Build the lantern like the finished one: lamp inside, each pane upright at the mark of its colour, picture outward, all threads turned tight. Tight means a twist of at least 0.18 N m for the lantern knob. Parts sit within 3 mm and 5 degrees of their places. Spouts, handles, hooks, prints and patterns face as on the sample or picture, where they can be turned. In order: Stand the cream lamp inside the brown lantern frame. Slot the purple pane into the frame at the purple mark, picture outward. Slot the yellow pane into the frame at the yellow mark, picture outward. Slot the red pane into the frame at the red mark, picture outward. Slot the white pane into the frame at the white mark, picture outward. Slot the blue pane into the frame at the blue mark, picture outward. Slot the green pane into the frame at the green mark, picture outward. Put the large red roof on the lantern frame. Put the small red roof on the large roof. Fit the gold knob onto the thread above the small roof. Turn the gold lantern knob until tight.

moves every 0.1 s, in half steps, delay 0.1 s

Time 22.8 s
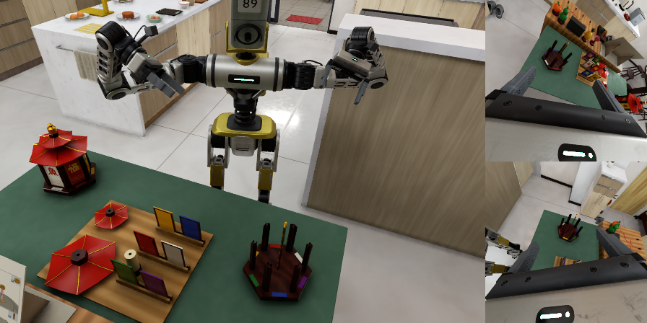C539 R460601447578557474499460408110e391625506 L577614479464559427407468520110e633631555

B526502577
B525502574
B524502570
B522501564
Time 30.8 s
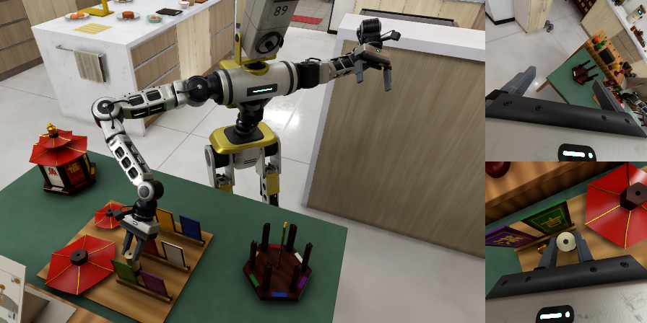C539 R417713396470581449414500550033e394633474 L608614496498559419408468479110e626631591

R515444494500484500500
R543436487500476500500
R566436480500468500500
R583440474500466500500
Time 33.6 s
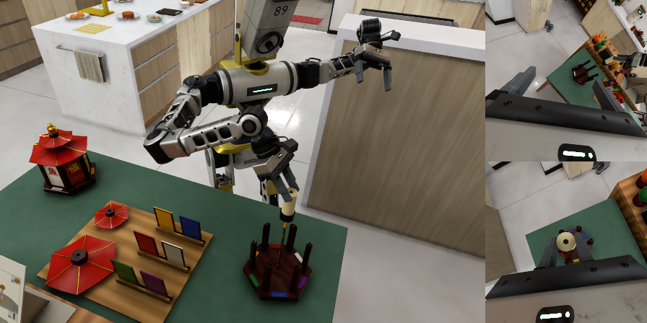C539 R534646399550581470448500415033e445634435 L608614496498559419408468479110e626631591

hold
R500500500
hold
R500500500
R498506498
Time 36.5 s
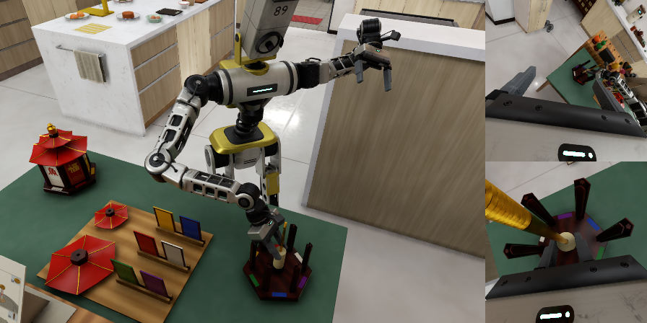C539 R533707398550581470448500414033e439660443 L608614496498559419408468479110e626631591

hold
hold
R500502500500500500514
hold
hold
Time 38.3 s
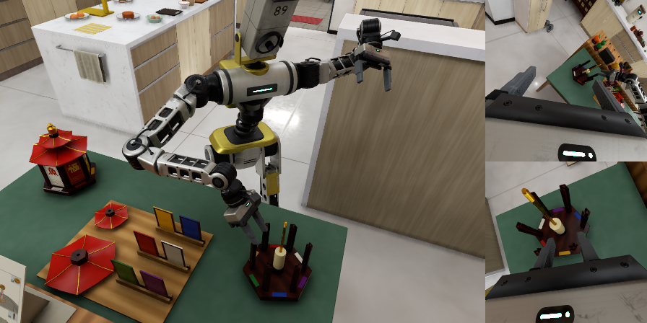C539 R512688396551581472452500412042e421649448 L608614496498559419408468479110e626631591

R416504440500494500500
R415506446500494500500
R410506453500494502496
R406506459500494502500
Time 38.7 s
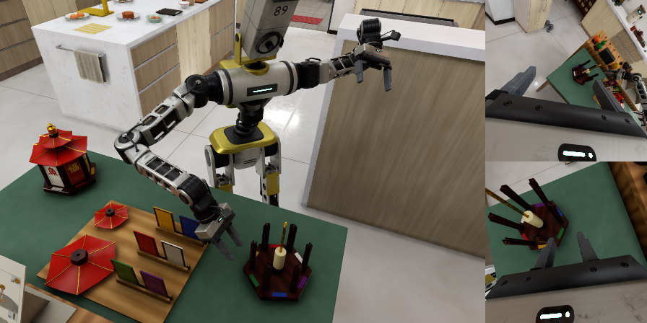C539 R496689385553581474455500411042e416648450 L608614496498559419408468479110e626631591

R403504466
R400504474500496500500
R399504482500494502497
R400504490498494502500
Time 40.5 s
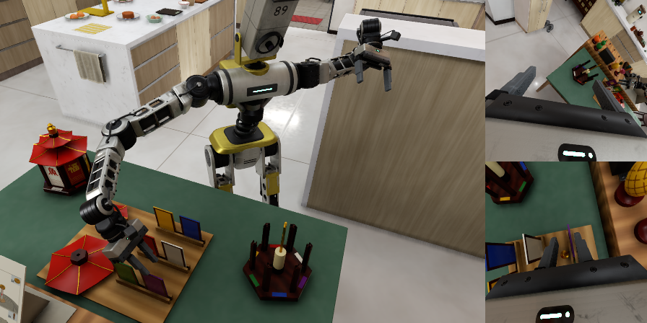C539 R441695377553582480465500406032e405644460 L608614496498559419408468479110e626631591

R504514498
R506528497
R505536495500502500500
R507540495e509510493
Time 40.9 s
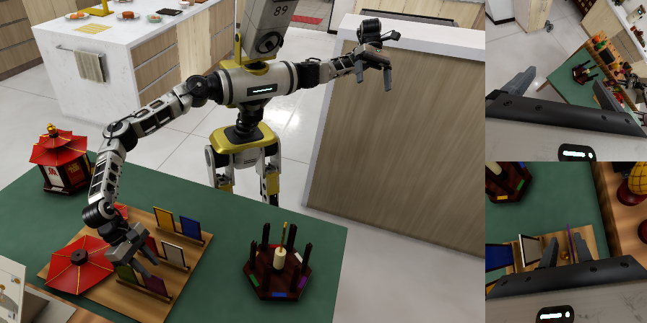C539 R442700377553582480465500406032e406645459 L608614496498559419408468479110e626631591

R508538497e509510493
R506528497e509512491
R504520498e507508493
R502510498
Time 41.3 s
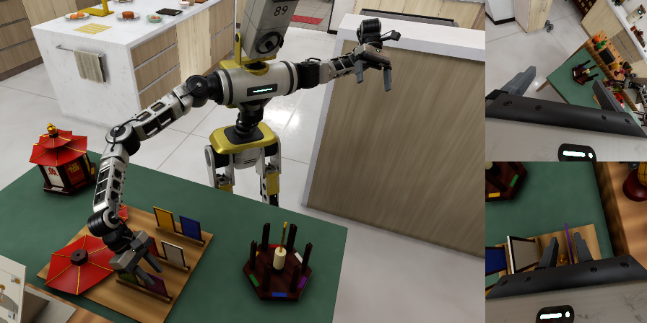C539 R443707376553582479464500407032e408648458 L608614496498559419408468479110e626631591

hold
hold
R500500500500500500468
hold
hold
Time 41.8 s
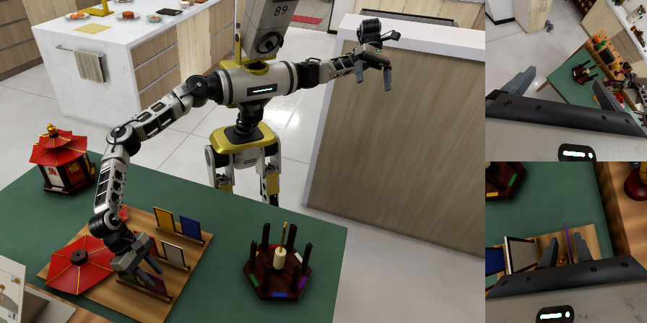C539 R443708376553582479464500407030e409648458 L608614496498559419408468479110e626631591

hold
hold
hold
R500492500
R500478500
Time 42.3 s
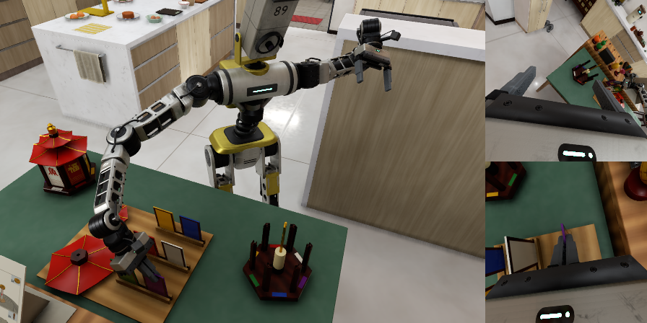C539 R443708376553582479464500407003e409648458 L608614496498559419408468479110e626631591

R498456500500504500500
R502440500500508500500
R509430495500520500500
R519428492500530500500
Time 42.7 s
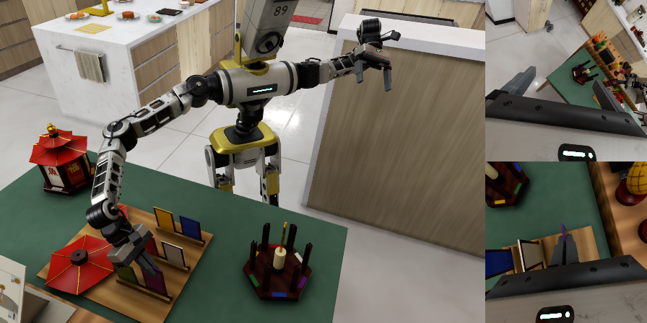C539 R443697376552582477460500409003e406644459 L608614496498559419408468479110e626631591

R535436488500534500500
R553446485500536498500
R566458482500536498500
R574464481500538500500
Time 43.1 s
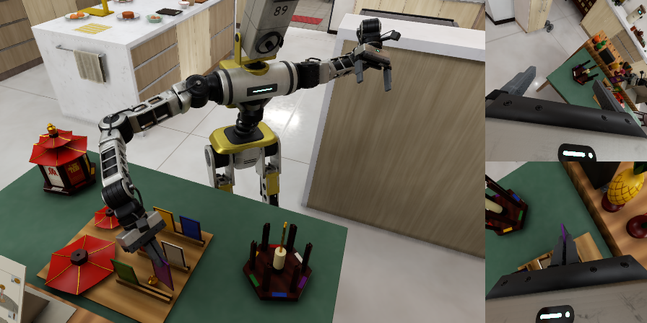C539 R452684373545582464438500422003e404640461 L608614496498559419408468479110e626631591

R580470480500538500500
R584474482500538500500
R587476483500538498500
R587476487500538500500
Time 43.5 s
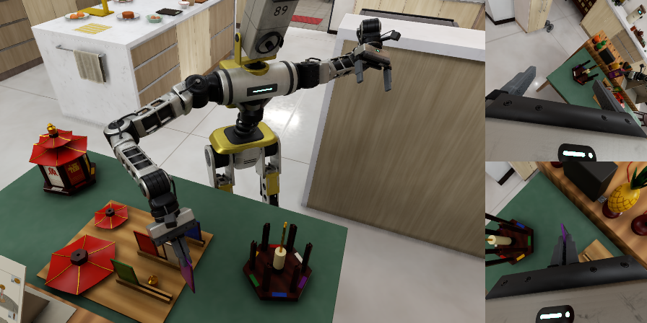C539 R470678369533582453419499442003e409641455 L608614496498559419408468479110e626631591

R588476493500536500500
R586476497500536500500
R585478502500538500500
R583476504500538498500
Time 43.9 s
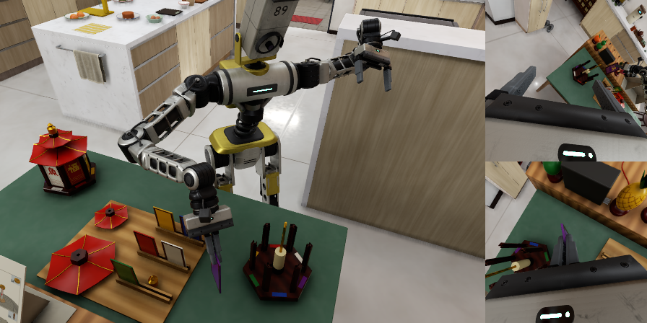C539 R489673368519582446406499466003e423642445 L608614496498559419408468479110e626631591

R584478510500538498500
R584478514500538500500
R583476518500536500500
R583476522500536500500
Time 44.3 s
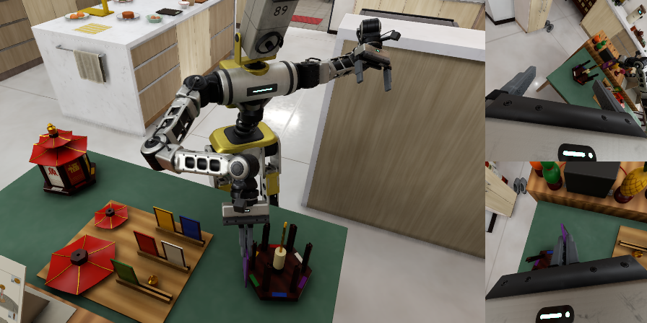C539 R507668370504582442400500493003e441642436 L608614496498559419408468479110e626631591

R582476526500536500500
R582476530502536500500e606470493
R581476534502536500500e603458501
R581478538500536500500e602450510
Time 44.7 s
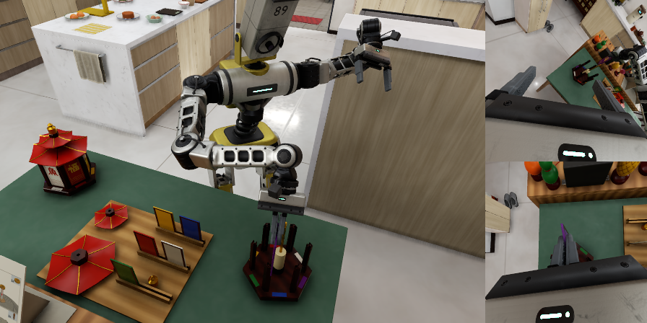C539 R525662376488582444402500520003e464637433 L608614496498559419408468479110e626631591

R582486540500536500500e607456519
R577494539500536500500e613470532
R564512532500530500500
R547528524498520500500
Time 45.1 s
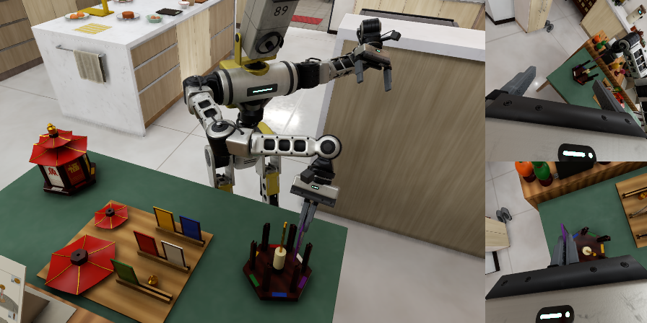C539 R542660384473582449411499546003e488628438 L608614496498559419408468479110e626631591

R526532513500510498500
R509526505500504498500
R500514500
hold
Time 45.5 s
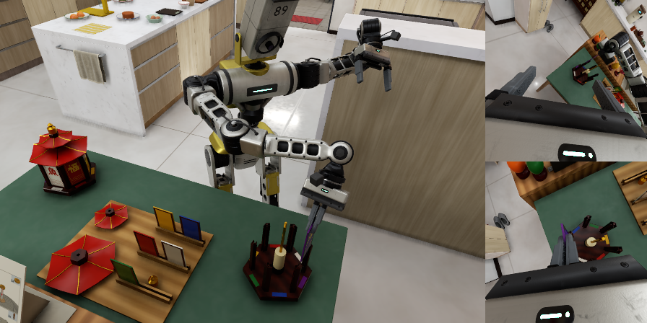C539 R546666387470582451415500552003e497630442 L608614496498559419408468479110e626631591

hold
hold
R500508500
R500514500
R500518500500500502500
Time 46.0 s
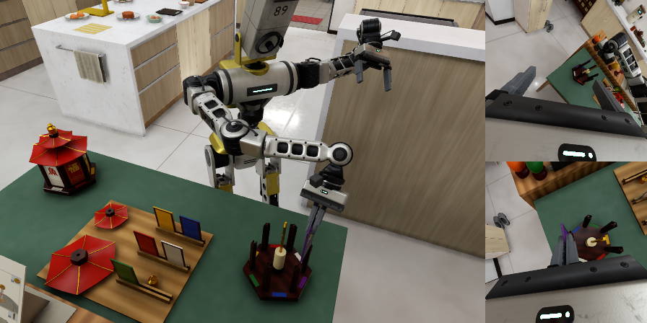C539 R546667387470582451415500552003e497630442 L608614496498559419408468479110e626631591

R500518500
R500520500
R500522500
R500528500
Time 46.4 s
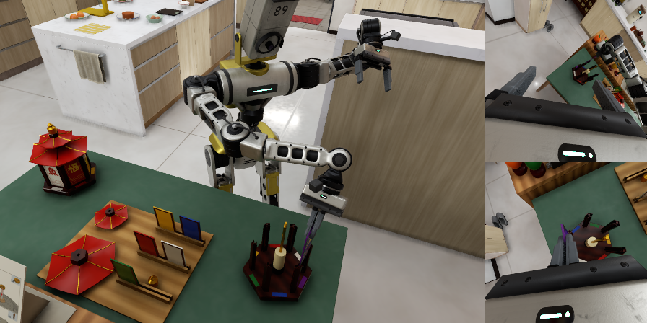C539 R546671387470582451415500552003e497632442 L608614496498559419408468479110e626631591

R500538500
R500552500
R500564500
R500568500
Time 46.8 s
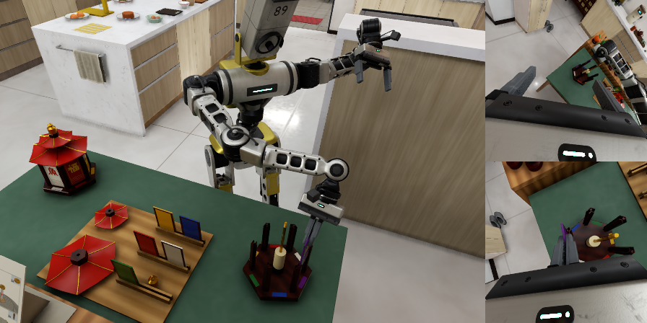C539 R547681387470582451415500552003e497637442 L608614496498559419408468479110e626631591

R500568500
R500564500
R500556500
R500542500
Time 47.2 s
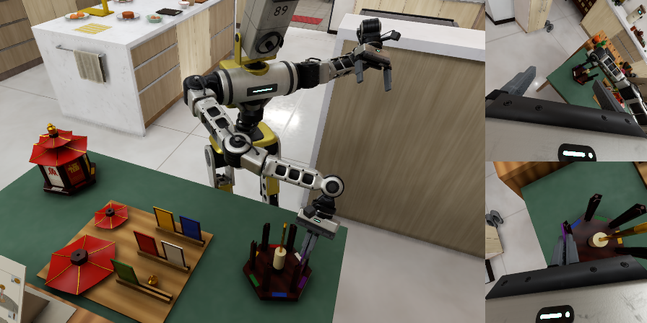C539 R546695387470582451415499552003e498644444 L608614496498559419408468479110e626631591

R500530500
R500520500
R500514500
R500508500
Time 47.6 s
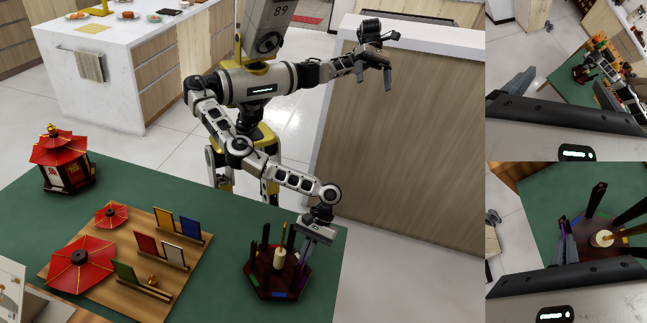C539 R546701387470582451415500552003e499647446 L608614496498559419408468479110e626631591

hold
hold
R500500500500500500517
hold
hold
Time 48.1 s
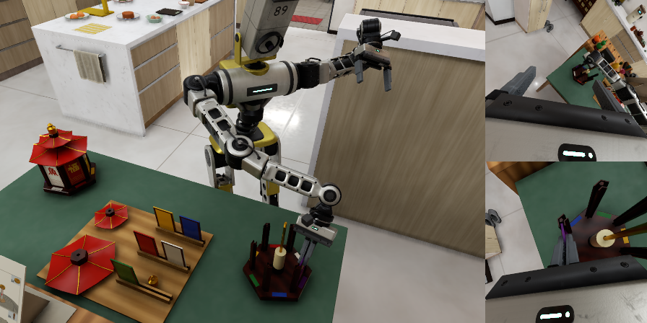C539 R546702387470582451415500552012e499647446 L608614496498559419408468479110e626631591

R500500500
R500496500
R500486502
R502468504500498500500
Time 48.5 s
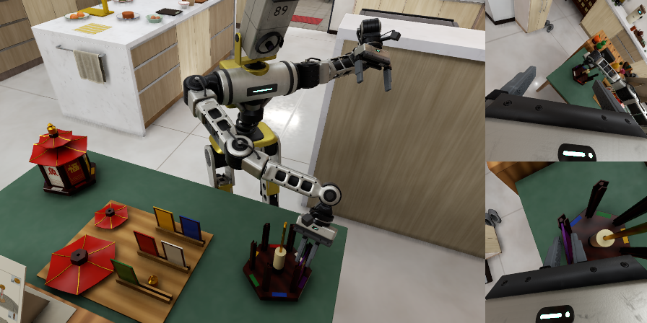C539 R546701387470582451415500552020e499647446 L608614496498559419408468479110e626631591

R505448505500496500500
R502428504500488500500
R500410504500476500500
R495404505500468500503
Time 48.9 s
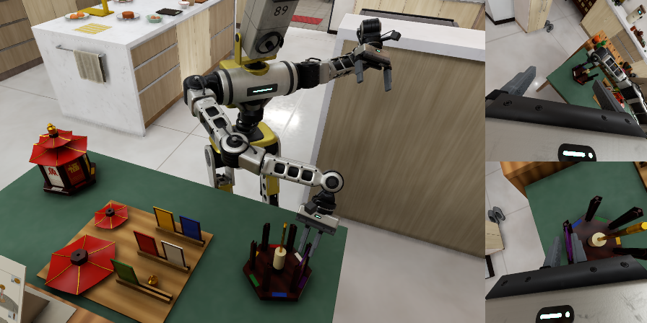C539 R547689388473582449411500546020e496643443 L608614496498559419408468479110e626631591

R487408508500464500500
R475420511500464500500
R466436516502464500500
R454452522502464500500
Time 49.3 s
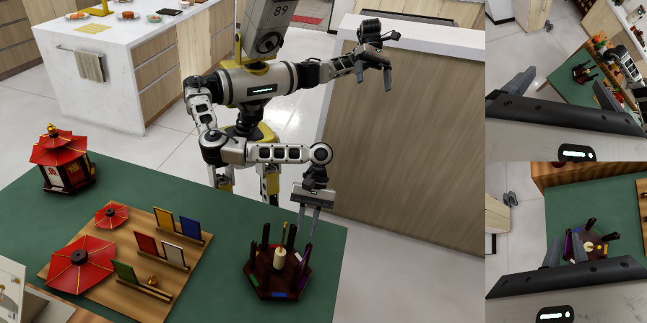C539 R543670390488582443402500521023e482635436 L608614496498559419408468479110e626631591

R443466525500464500500
R431484531500464500500
R422502536500464500503
R414516539500464500500
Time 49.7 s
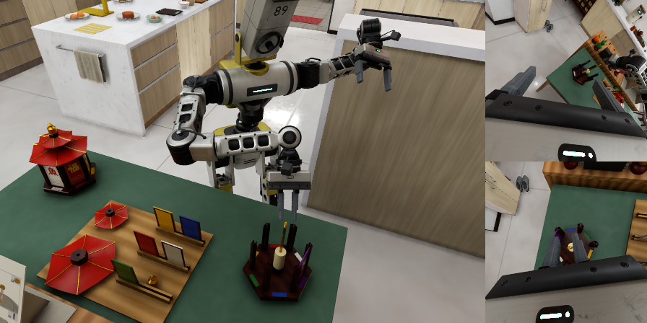C539 R530664396504582442400500494023e461633433 L608614496498559419408468479110e626631591

R410526539502466502500
R408530540502468502500
R410532539502468500500
R410530539502468500500
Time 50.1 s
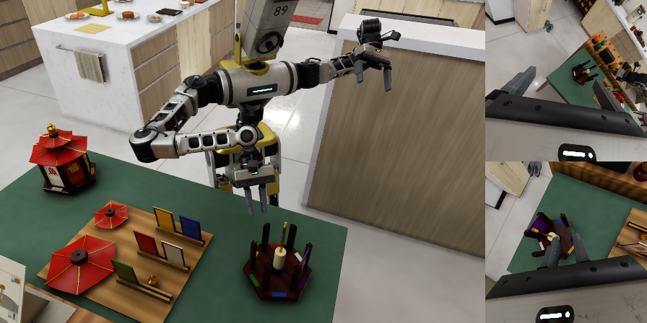C539 R511669404518582445405500469026e433636438 L608614496498559419408468479110e626631591

R408530542500468500500
R408528542500468500503
R408530542502470500500
R408530540502470500500
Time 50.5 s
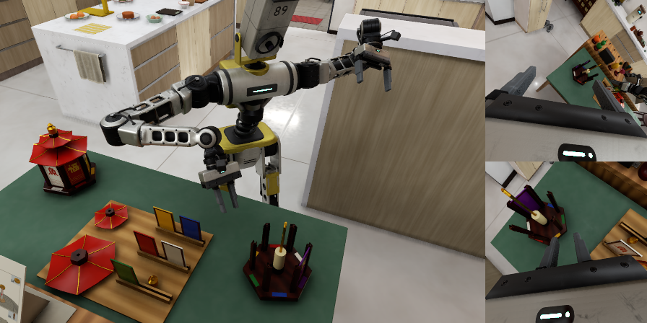C539 R491675413531582451415500447029e407635456 L608614496498559419408468479110e626631591

R408528540500468502500
R406528542500466502500
R406530542500466500500
R406528540500468500500
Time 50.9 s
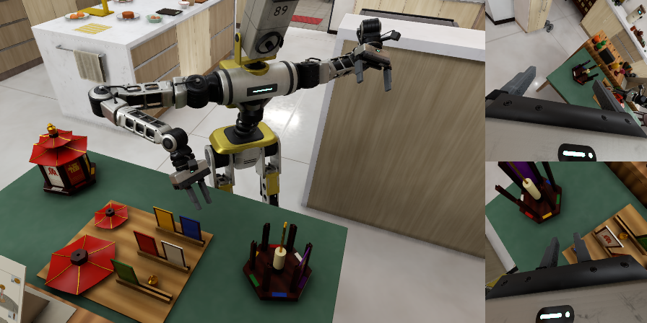C539 R471681422541582460431500428029e391626482 L608614496498559419408468479110e626631591

R408526540500468500500e487466592
R408528542500468500503e492480584
R410530541500468500500e496492569
R418532538500470500500
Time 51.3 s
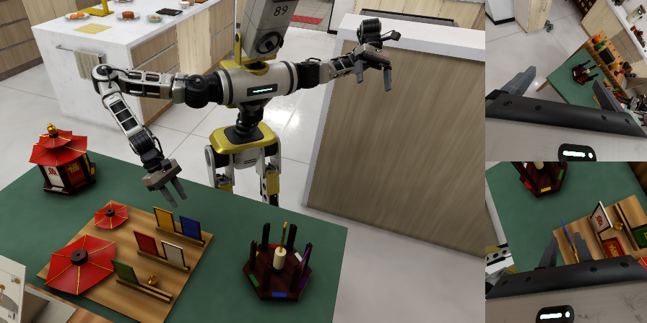C539 R451688431549582470448500414032e387618503 L608614496498559419408468479110e626631591

R431532533500472500500
R452528522500480500500
R473524513500490500500
R489516505500496502500
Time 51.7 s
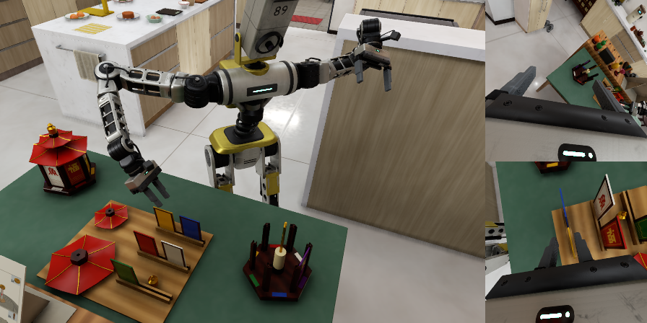C539 R438694437554582479463500407032e387619511 L608614496498559419408468479110e626631591

hold
R500502500
hold
hold
R502506500
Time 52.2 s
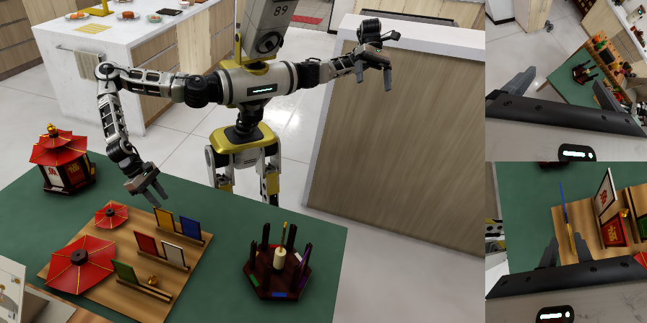C539 R437696437553582480464500407032e387619511 L608614496498559419408468479110e626631591

R504514498
R505526495
R507536495
R508540497
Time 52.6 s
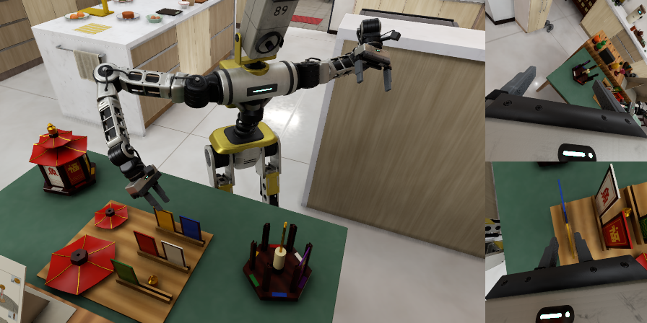C539 R438700437553582480464500407032e387620509 L608614496498559419408468479110e626631591

R508538497
R506530497
R504520498
hold
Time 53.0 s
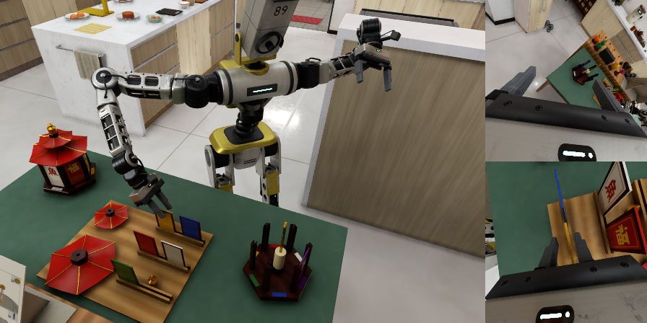C539 R439707436553582480464500407032e387622503 L608614496498559419408468479110e626631591

hold
R500500500
R500500500500500500468
hold
hold
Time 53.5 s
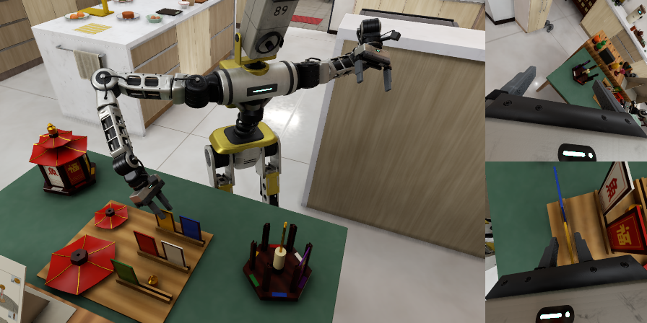C539 R439708436553582480464500407030e387622503 L608614496498559419408468479110e626631591

hold
hold
hold
R500492500
R500478500
